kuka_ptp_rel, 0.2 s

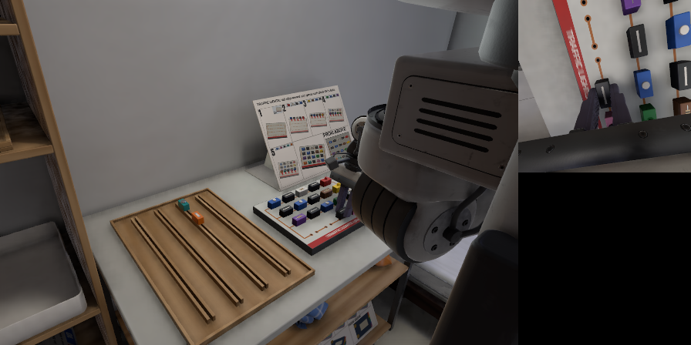R joints 108 90 -98 118 -82 81 -81, 521 -282 50, 1 20 -98, 100 -1 1, 17. Torso joints 598. Base. Camera 96 345 522, 70 -56 -45, -61 -79 2

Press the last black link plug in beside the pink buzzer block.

PTP_REL {A1 -0.07, A2 -0.33, A3 -0.55, A4 -0.13, A5 -0.53, A6 -0.33, A7 -0.06}
GRIP(0.0)
